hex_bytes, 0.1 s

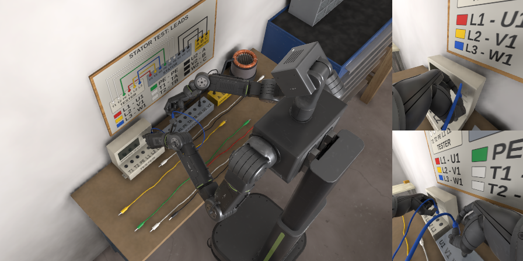R -95 1391 937, -18 70 -69, -97 0 26, 2, tips 15 29 91, 17 48 93, 6 39 52, -9 37 46, -18 36 42. L -183 1410 859, -21 69 69, 96 0 28, 2, tips 14 -28 91, 15 -48 92, 5 -38 53, -9 -36 47, -18 -35 43. Base. Camera 2383, 0 85 53, 100 -1 0

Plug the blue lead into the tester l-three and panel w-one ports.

800800800800800800FFF8008008008008008008007F38028008008007FD7F18108078037FE800800800FFF800800800800800800800800800800800800800800800800800800
